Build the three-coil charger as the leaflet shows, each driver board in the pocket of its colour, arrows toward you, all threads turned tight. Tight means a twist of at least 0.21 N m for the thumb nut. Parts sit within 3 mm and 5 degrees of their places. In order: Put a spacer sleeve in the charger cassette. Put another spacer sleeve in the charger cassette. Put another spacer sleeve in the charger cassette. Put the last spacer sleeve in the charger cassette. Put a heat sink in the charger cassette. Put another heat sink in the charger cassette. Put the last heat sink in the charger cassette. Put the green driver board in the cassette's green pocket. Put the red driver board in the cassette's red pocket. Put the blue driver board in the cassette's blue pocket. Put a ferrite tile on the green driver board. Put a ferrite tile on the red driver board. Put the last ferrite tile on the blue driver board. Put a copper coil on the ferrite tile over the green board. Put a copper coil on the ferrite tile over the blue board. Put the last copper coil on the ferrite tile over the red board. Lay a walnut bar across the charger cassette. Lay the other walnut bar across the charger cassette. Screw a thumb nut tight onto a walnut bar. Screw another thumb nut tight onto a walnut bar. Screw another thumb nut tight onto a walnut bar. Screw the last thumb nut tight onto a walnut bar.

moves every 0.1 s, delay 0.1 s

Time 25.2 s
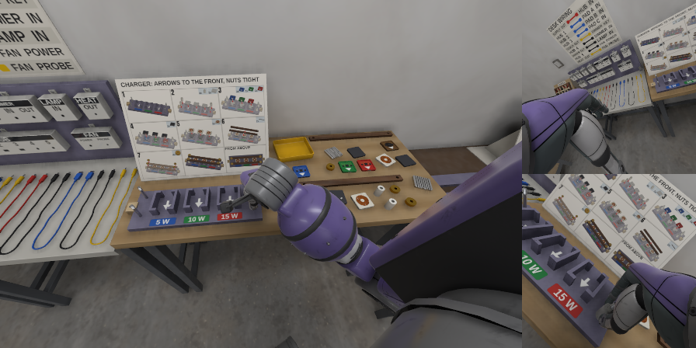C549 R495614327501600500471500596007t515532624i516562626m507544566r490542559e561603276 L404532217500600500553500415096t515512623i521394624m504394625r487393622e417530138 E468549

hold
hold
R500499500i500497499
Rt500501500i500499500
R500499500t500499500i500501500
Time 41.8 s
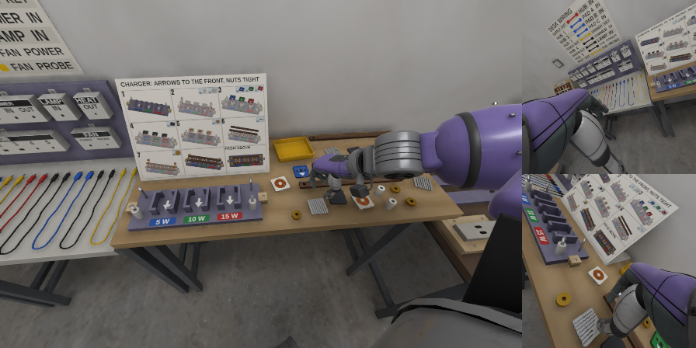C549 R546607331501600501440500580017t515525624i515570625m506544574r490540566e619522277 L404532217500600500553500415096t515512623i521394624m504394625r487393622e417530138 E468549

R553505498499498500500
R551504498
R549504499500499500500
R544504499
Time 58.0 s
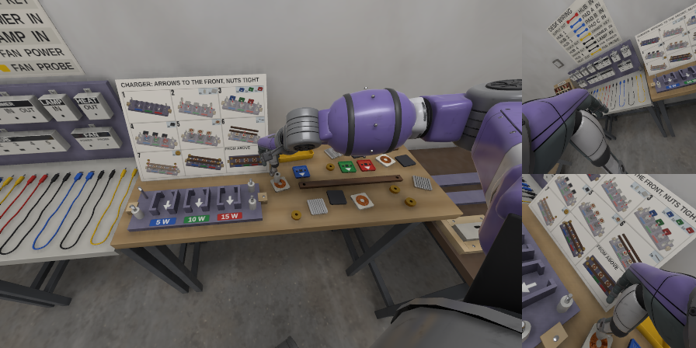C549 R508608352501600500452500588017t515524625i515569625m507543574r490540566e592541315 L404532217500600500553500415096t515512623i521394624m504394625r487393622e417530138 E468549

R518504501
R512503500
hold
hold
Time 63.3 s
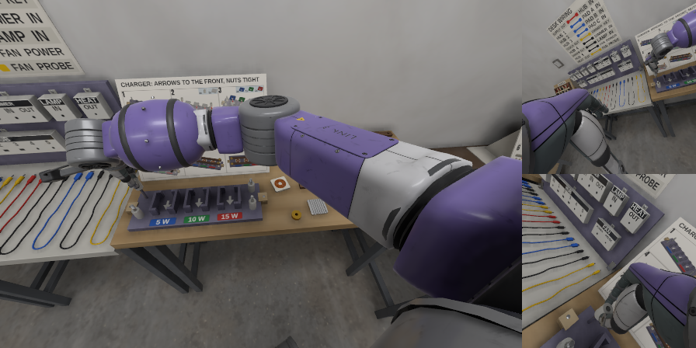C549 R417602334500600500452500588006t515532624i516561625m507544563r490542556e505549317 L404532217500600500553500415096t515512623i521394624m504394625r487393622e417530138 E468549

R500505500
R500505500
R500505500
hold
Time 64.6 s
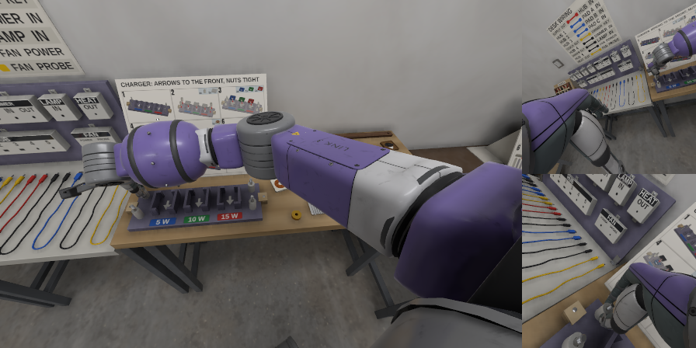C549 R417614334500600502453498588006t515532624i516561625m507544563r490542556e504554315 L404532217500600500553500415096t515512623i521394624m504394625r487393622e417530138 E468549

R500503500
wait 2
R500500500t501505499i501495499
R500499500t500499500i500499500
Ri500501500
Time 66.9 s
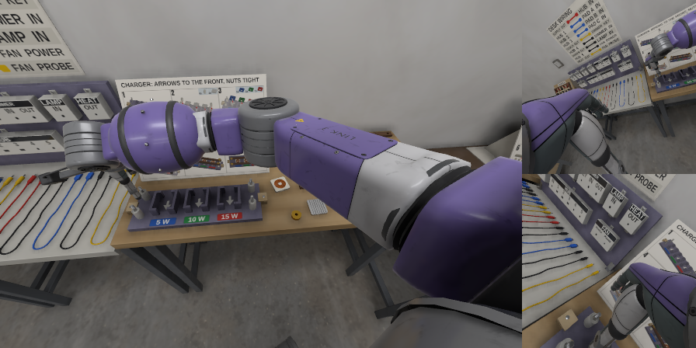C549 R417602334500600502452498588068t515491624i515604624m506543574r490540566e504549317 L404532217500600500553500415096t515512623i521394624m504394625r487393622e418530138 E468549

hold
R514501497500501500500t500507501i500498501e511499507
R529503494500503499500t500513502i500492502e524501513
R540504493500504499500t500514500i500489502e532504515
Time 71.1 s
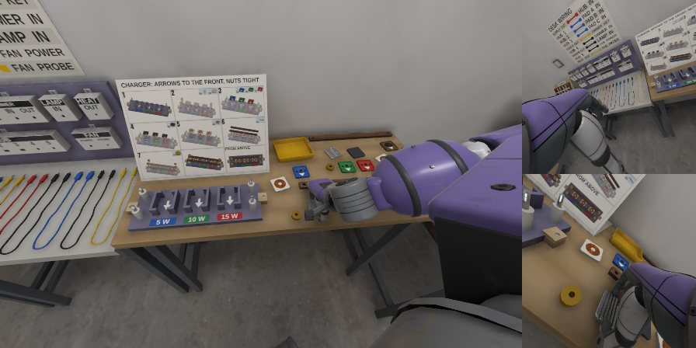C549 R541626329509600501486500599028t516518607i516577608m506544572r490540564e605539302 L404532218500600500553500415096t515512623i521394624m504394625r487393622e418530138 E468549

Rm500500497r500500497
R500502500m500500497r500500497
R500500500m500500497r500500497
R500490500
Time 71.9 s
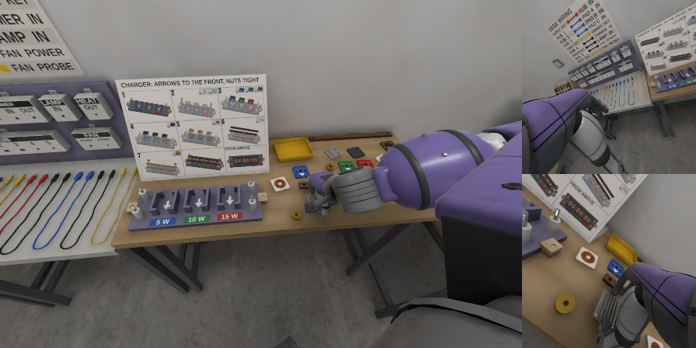C549 R538614330510600501486500599027t517518607i517577608m506544565r490541557e606536302 L404532218500600500553500415096t515512623i521394624m504394625r487393622e417530138 E468549

R459477515498500498500e469510533
R453487517498500498500
R452495518499500498500t499512496r500501499
R451500517499501498500
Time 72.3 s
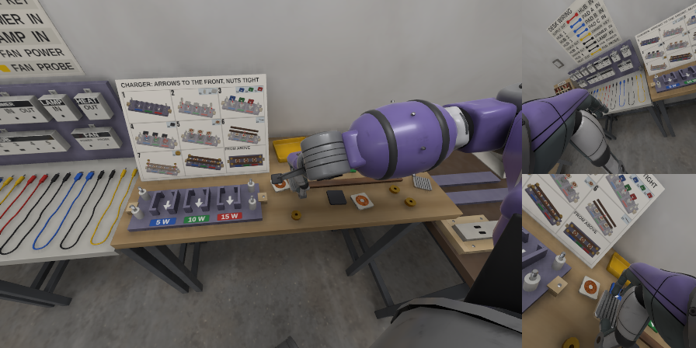C549 R520605336513599498487504599028t517518607i517577608m506545563r490542556e589541316 L404532217500600500553500415096t515512623i521394624m504394625r487393622e418530138 E468549

R450501516499501498500
R448502513499500499500e447509523
R448502509499500499500e447506519
R449501504499501498500e446507514
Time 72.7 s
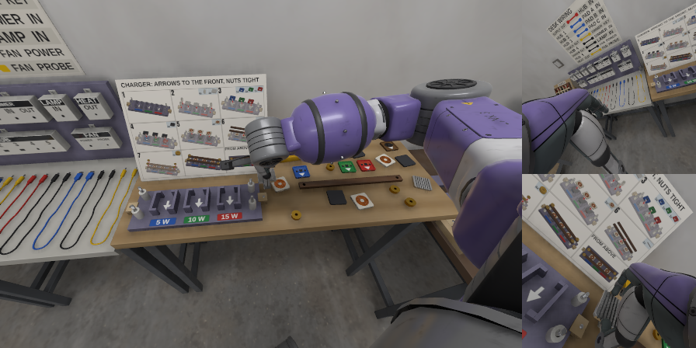C549 R498606342515599495488507599028t517518607i517577608m506545563r490543555e565545327 L404532217500600500553500415096t515512623i521394624m504394625r487393622e417530138 E468549

R450501501499501498500e447507508
R448501497499500499500e446506504
R449502493499500499500e446505500
R449502489499500498500e446505497
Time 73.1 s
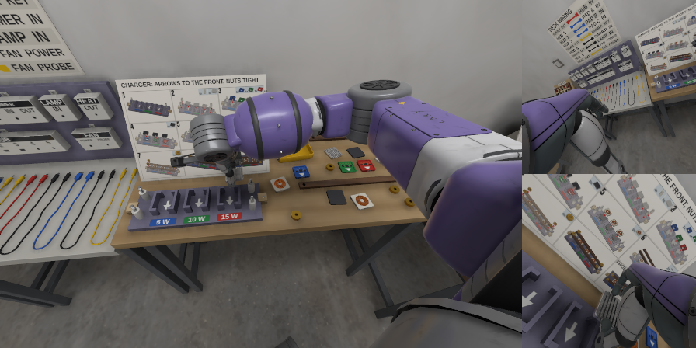C549 R475607342518598493489509599028t516518607i517577608m506545563r490543555e541548329 L404532218500600500553500415096t515512623i521394624m504394625r487393622e417530138 E468549

R450501487499500498500e447505492
R451502484498500499500e449503488
R452502483499501499500e450501485
R452504481499501499500e449502480
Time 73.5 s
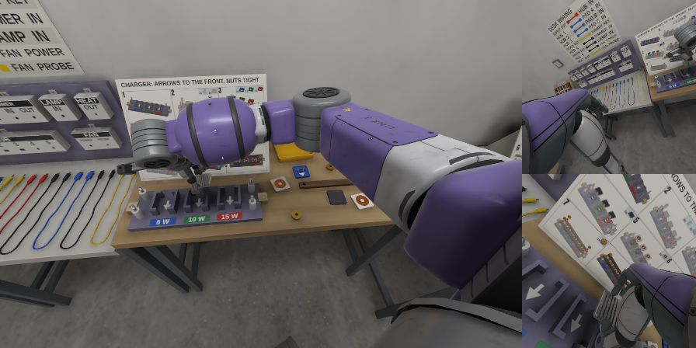C549 R453608336521597490490512599028t516518607i517577608m506545563r490543555e518550324 L404532217500600500553500415096t515512623i521394624m504394625r487393622e417530138 E468549

R455505482499500499500e453502477
R462508486499500499500
R472513489
R486509495
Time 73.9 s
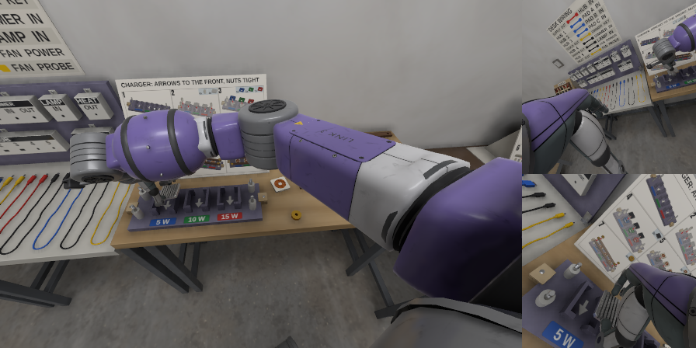C549 R435611328524596488491514599028t516518607i517577608m506545563r490543555e500551313 L404532217500600500553500415096t515512623i521394624m504394625r487393622e418530138 E468549

R496503499
hold
hold
hold
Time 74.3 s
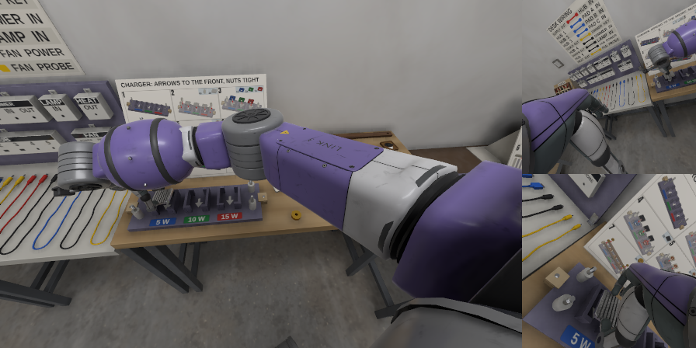C549 R433612328523597488491514599028t516518607i517577608m506545563r490543555e499551313 L404532217500600500553500415096t515512623i521394624m504394625r487393622e417530138 E468549

R500500500500500499500
R501501500500499498500
R500502500
R500504500
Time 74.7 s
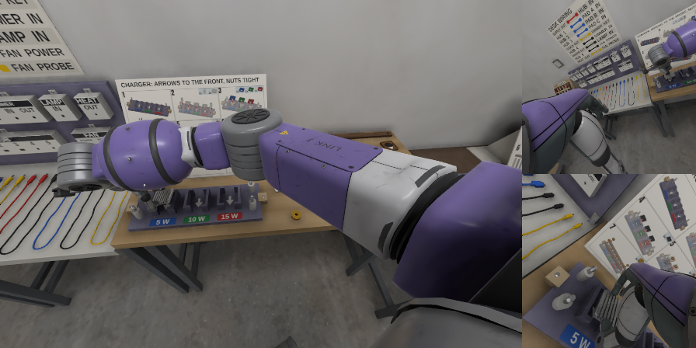C549 R433613328525596489490514599028t516518607i517577608m506545563r490543555e499551312 L404532217500600500553500415096t515512623i521394624m504394625r487393622e417530138 E468549

R500504500
R500504500
hold
R499501501
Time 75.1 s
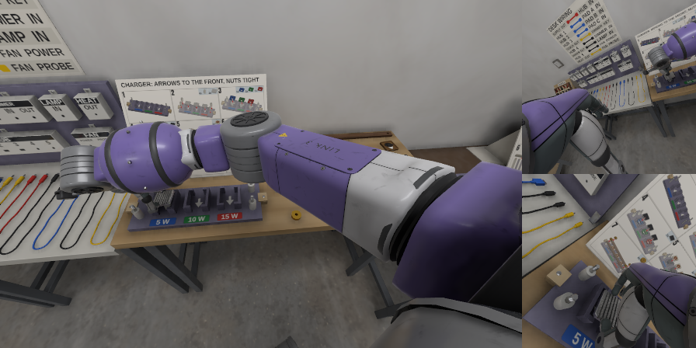C549 R433614328525596489490514599028t516518607i517577608m506545563r490543555e498552312 L404532217500600500553500415096t515512623i521394624m504394625r487393622e417530138 E468549

R498500502
R497500503
R499501501503500504500
R501502500506500507500
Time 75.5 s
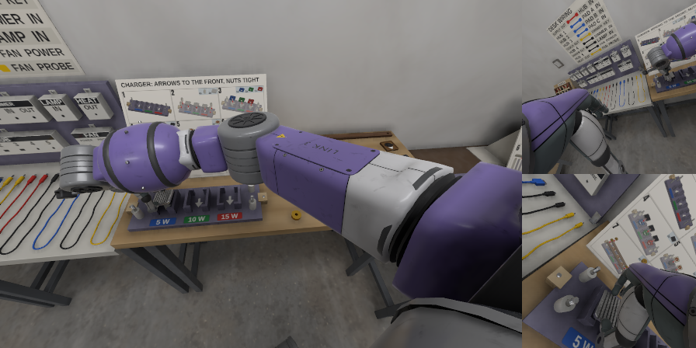C549 R432615328523597490490512599028t516518607i516577608m506545563r490543555e499553312 L404532217500600500553500415096t515512623i521394624m504394625r487393622e418530138 E468549

R502504500507500509500
R502504499507500509500
R501505500
R500505500501500502500
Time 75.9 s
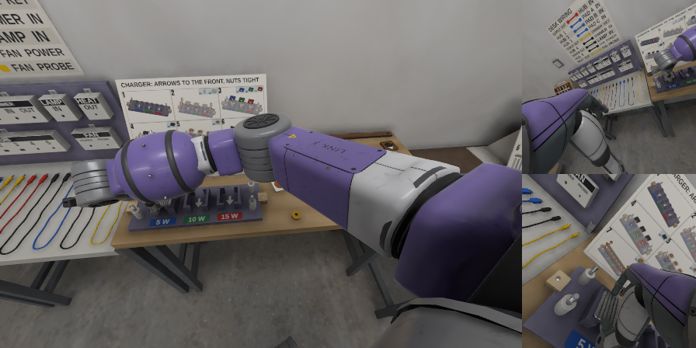C549 R432616328512599499489502599028t516518608i517577608m506545563r490543555e503555314 L404532217500600500553500415096t515512623i521394624m504394625r487393622e417530138 E468549

R500505500
R501506500
R501505500
R500505500501500500500e499499500
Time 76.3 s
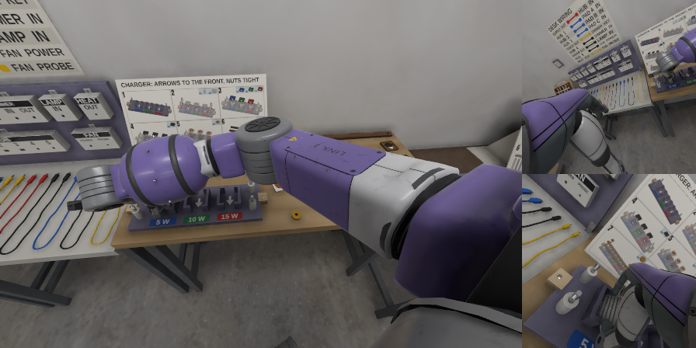C549 R432618328511599499489502599028t516518608i517577608m506545563r490543555e504556314 L404532217500600500553500415096t515512623i521394624m504394625r487393622e417530138 E468549

R500505500
R500507500
R501509500
R500507500500500501500
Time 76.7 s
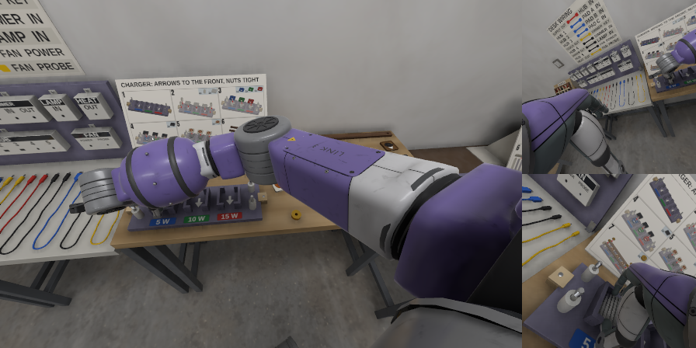C549 R432620328511599500489501599028t516518607i517577608m506545563r490543555e504556314 L404532217500600500553500415096t515512623i521394624m504394625r487393622e417530138 E468549

R501505500
R501504500
R501503500
hold
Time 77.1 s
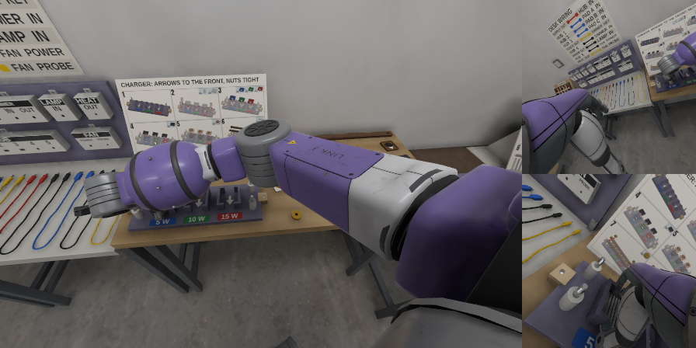C549 R432622328510599501489501599028t516518607i516577608m506545563r490543555e504557314 L404532217500600500553500415096t515512623i521394624m504394625r487393622e417530138 E468549

hold
R500501500t500506498i500494498
Rt500499500i500499500
Ri500501500
Rt500498501i500502502
Rt500497502i500503503
Rt499497502i499503503
R500498500i499502502
R500490500
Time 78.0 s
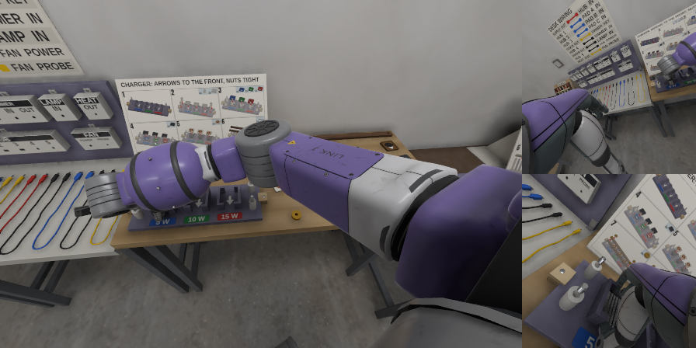C549 R433622328510599500489501599034t516514609i516581611m506545563r490543555e504557314 L404532217500600500553500415096t515512623i521394624m504394625r487393622e417530138 E468549

R501480500t500499501i500499500m500499502r500499502
R506474499500501500500i500499499m500499506r500499505
R515474499t500499500m500498507r500499505
R531480498500502500500m500500506r500499505e526489518
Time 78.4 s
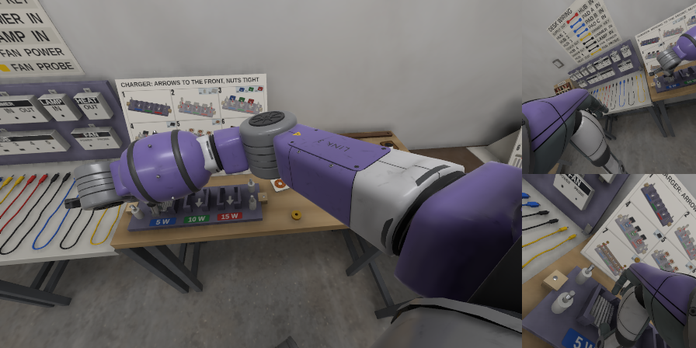C549 R436612328510599501490500599034t516513610i515580611m506543568r490542560e507553317 L404532217500600500553500415096t515512623i521394624m504394625r487393622e418530138 E468549

R546489497500504500500m500500505r500499505
R552497496500504499500r500499505
R555501495500504499500m500500502
R554503495499503500500
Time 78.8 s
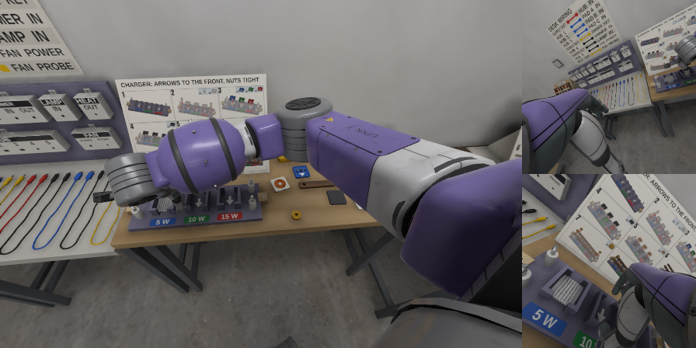C549 R457609326510600501495500600034t516513609i515581610m506543573r490540565e525553325 L404532217500600500553500415096t515512623i521394624m504394625r487393622e417530138 E468549

R554504496499503500500m500500501e546501508
R554504496500504499500e545498506
R554504496500504499500e545499502
R554504496499504499500e548499499
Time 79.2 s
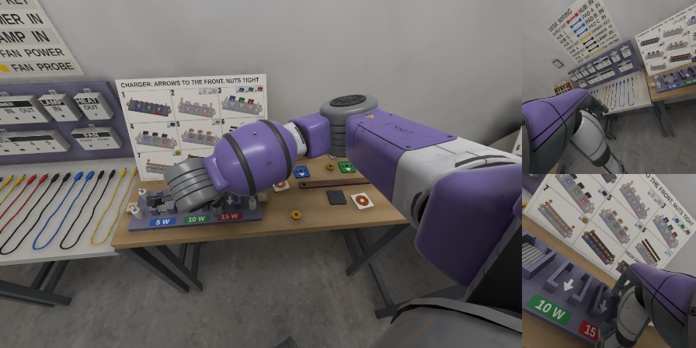C549 R481610324509600500500500600034t516513609i515581610m506543574r490540566e546553327 L404532217500600500553500415096t515512623i521394624m504394625r487393622e418530138 E468549

R554503498500504499500e550496497
R554504499500503500500e551493493
R552503501500503500500
R552503503500504499500
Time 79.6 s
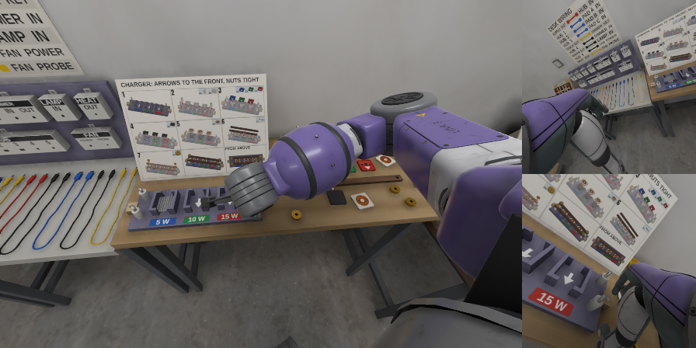C549 R505612324509600500505500600034t516513609i515581610m506543574r490540566e569550324 L404532217500600500553500415096t515512623i521394624m504394625r487393622e417530138 E468549

R553503504499504499500
R554504505499503500500
R553503506500503500500
R552503507501504500500
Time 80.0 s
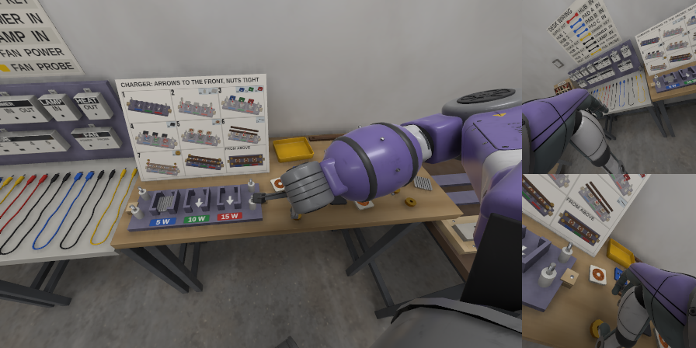C549 R529613326509600499511500599034t516513609i515581610m506543574r490540566e593543313 L404532217500600500553500415096t515512623i521394624m504394625r487393622e417530138 E468549

R551503508500504500500
R553503510500503500500
R554503511500503500500
R553503511500504500500
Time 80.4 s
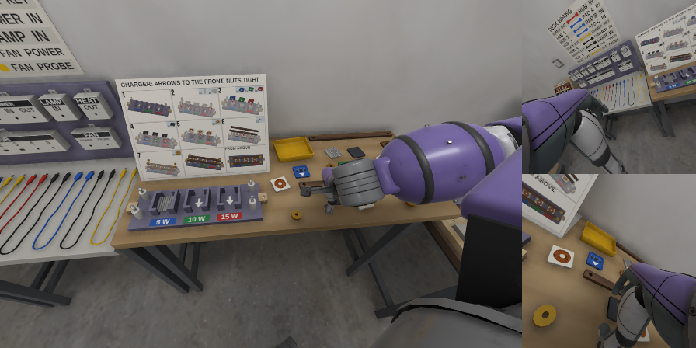C549 R552614330509600498516500599034t516513609i515581610m506543574r490540566e610532296 L404532217500600500553500415096t515512623i521394624m504394625r487393622e417530138 E468549

R552502511500504500500e522479461
R553502512500503500500
R552503513501503500500
R551503513501504500500
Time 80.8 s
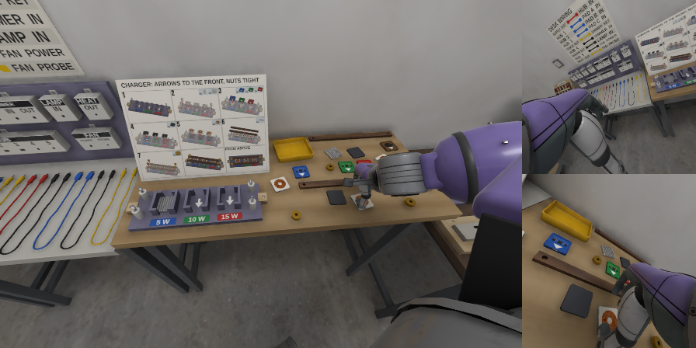C549 R575616336509600498521500598034t516513609i515581610m506543574r490540566e618523280 L404532218500600500553500415096t515512623i521394624m504394625r487393622e417530138 E468549

R551503513500504500500
R552503514500503500500
R551503514500503500500
R552502515501504500500
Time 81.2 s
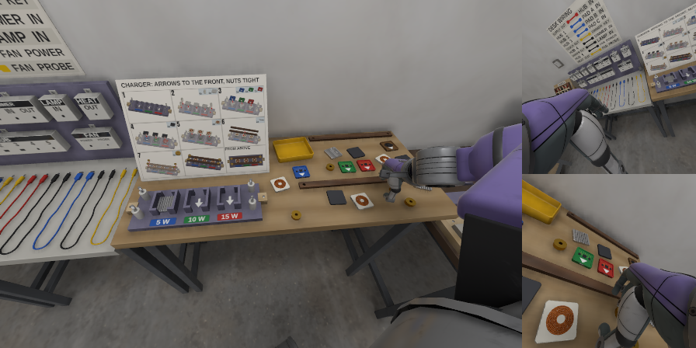C549 R598617342509600497526500597034t516513609i515581610m506543574r490540566e619518274 L404532218500600500553500415096t515512623i521394624m504394625r487393622e418530138 E468549

R551502515501504500500e500498497
R552503515500503500500e499499502
R549503515500503500500e498500507
R544502514500503500500
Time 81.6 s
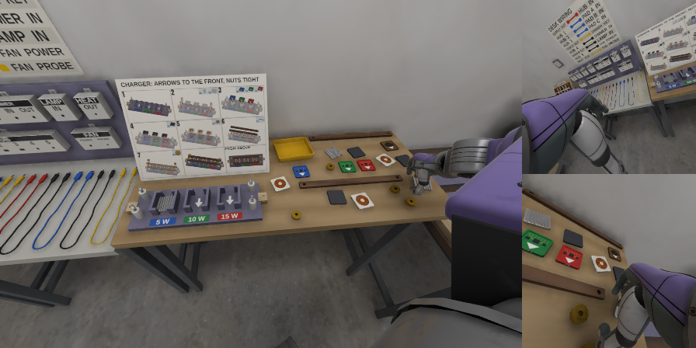C549 R621618348508600497531500595034t516513609i515581610m506543574r490540566e619517275 L404532217500600500553500415096t515512623i521394624m504394625r487393622e417530138 E468549

R535502512500503500500
R520501507501502499500
R506500502
hold
